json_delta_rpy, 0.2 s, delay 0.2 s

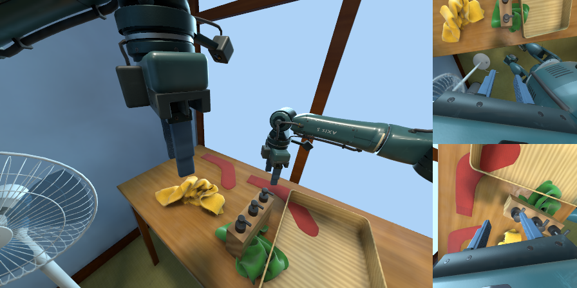R 510 -250 209, 1 0 -100, -99 17 -1, 63. L 296 23 437, 0 -2 -100, -91 -41 1, 39. Base. Camera 120 -10 546, 88 -9 -46, -11 -99 0

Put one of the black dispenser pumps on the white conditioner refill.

{"right": {"position": {"x": -1.7, "y": 1.9, "z": -5.0}, "rotation": {"roll": 0.0, "pitch": 0.0, "yaw": 8.6}, "grip": 0.74}}
